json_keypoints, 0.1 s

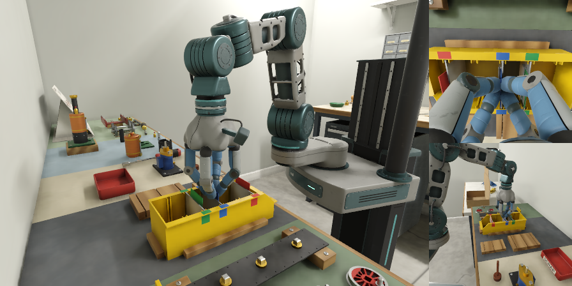R 530 234 953, -1 0 -100, 88 -47 -1, 3, tips 0 -10 157, 12 0 157, 0 11 157, -11 0 157. Base. Camera 644 684 1188, -25 -93 -28, -97 26 -1
{"arm": {"points": [530.8, 233.6, 1073.2, 519.7, 239.1, 953.3, 539.9, 228.5, 953.1], "thumb": [0.0, -10.4, 157.2], "index": [12.0, 0.0, 156.8], "middle": [0.0, 11.5, 156.7], "ring": [-11.0, 0.0, 157.4]}, "base": [0.0, 0.0, 0.000]}

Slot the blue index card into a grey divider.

{"arm": {"points": [530.8, 233.5, 1072.1, 517.9, 239.9, 952.2, 541.6, 227.4, 952.0], "thumb": [0.0, -13.4, 157.2], "index": [15.0, 0.0, 156.8], "middle": [0.0, 14.5, 156.7], "ring": [-14.0, 0.0, 157.4]}}
